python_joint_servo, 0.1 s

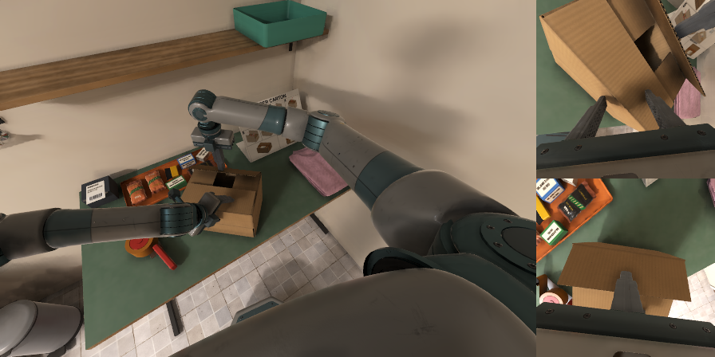R joints 69 16 -72 83 67 -98 -88, 659 -48 1077, 2 -1 -100, -51 -86 0, 0. L joints 70 29 -108 124 -155 62 141, 515 -7 1005, 43 -40 -81, 34 -76 56, 81. Torso joints 927. Base. Head -22 52. Camera 126 -27 1645, 57 -23 -79, -37 -93 0
right.servo_j([1.206, 0.284, -1.265, 1.448, 1.176, -1.710, -1.530])
right.gripper.move(0.000)
left.servo_j([1.220, 0.510, -1.877, 2.164, -2.705, 1.086, 2.456])
left.gripper.move(0.081)
torso.move(0.927)
base.move(0.000, 0.000, 0.000)
head.move(-0.383, 0.906)

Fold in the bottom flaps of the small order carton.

right.servo_j([1.151, 0.276, -1.288, 1.494, 1.145, -1.687, -1.479])
left.servo_j([1.225, 0.502, -1.882, 2.154, -2.693, 1.085, 2.446])
left.gripper.move(0.080)
